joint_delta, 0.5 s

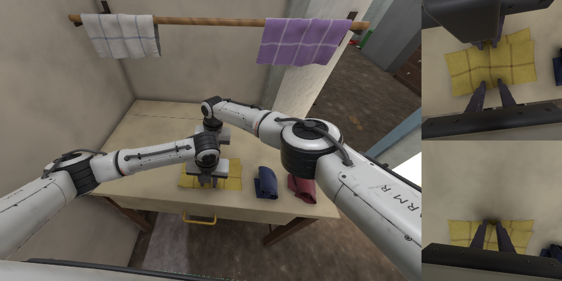R joints 77 -15 -109 28 101 -75 -137, 533 39 794, -8 0 -100, -1 -100 0, 26. L joints 53 19 -77 98 50 -92 72, 422 44 794, 11 0 -99, -1 -100 -1, 35. Torso joints 392. Base. Head 6 49. Camera 146 7 1358, 66 7 -75, 10 -100 0

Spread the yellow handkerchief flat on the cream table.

R495496501490501499493499 L498500499496499504497494 B500500500
